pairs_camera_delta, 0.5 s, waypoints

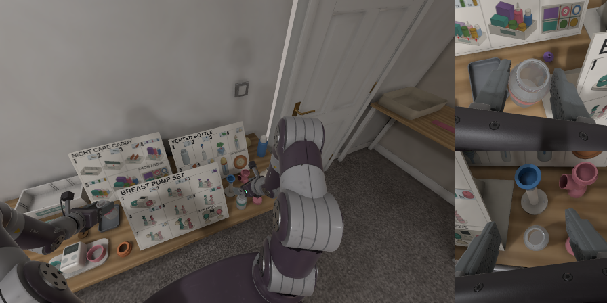R 73 157 817, -37 16 91, 81 -42 41, 80. L -489 213 704, 1 -10 99, 100 1 -1, 50. Base. Camera 874, 0 -70 -71

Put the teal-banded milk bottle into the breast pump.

R: position x=+8 y=+48 z=+21 rotation rx=-3.6 ry=+4.1 rz=+0.6 grip=+4 | L: position x=+0 y=+0 z=+0 grip=-8 | base forward=+0 left=+0 turn_left=+0.0
